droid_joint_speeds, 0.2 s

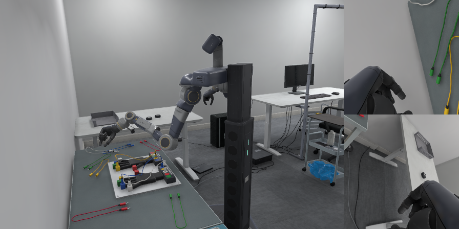R joints 91 39 -46 129 59 -106 -32, 346 -377 1010, 12 -26 -96, 91 42 0, 11, tips 16 29 124, 15 65 125, 7 43 74, -10 40 66, -21 39 60. L joints 55 31 -44 87 -23 -69 -14, 508 539 910, -16 77 -62, -98 -20 1, 11, tips 15 -28 125, 15 -65 125, 7 -43 74, -10 -41 66, -21 -40 59. Torso joints 580. Base. Camera -766 1322 1451, 64 -72 -25, -75 -66 -4

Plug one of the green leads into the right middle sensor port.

[0.19, 0.21, 0.20, 0.24, -0.14, 0.03, -0.22, 0.89, 0.000, 0.000, 0.000, 0.000, 0.000, 0.000, 0.000, 0.000, 0.000, 0.000, 0.000, 0.000, 0.000, 0.000, 0.000, -0.56, 0.43, 0.07, -1.33, -0.48, 0.27, 0.97, 0.88, 0.000, 0.000, 0.000, 0.000, 0.000, 0.000, 0.000, 0.000, 0.000, 0.000, 0.000, 0.000, 0.000, 0.000, 0.000, 0.000, 0.000, 0.000, 0.00]
